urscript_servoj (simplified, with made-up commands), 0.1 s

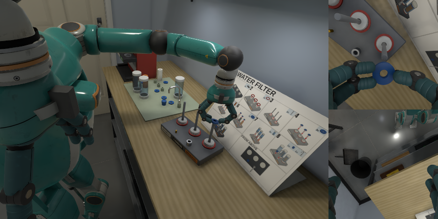R joints 101 109 -51 132 129 -104 -35, 260 -320 350, 0 0 -100, 0 100 0, 126, tips 0 -75 146, 12 74 147, -12 74 147. L joints 97 32 -68 62 -93 94 36, 579 69 163, 0 0 -100, 97 -23 0, 22, tips 0 22 130, 12 -18 131, -12 -16 130. Torso joints 467. Base. Camera 398 -478 571, -1 83 -56, 100 4 5
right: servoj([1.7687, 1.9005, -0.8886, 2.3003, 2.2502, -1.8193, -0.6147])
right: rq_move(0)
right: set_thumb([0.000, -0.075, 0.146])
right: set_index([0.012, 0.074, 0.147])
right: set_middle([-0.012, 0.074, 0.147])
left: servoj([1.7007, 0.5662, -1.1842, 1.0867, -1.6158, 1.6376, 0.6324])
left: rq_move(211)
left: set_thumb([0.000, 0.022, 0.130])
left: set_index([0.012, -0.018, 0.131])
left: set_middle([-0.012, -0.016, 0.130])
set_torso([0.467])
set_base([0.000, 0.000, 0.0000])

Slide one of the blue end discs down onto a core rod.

right: servoj([1.7683, 1.9013, -0.8888, 2.3003, 2.2501, -1.8191, -0.6156])
left: servoj([1.6969, 0.5748, -1.1843, 1.0867, -1.6161, 1.6362, 0.6228])
left: rq_move(241)
left: set_thumb([0.000, 0.016, 0.127])
left: set_index([0.012, -0.012, 0.128])
left: set_middle([-0.012, -0.014, 0.129])
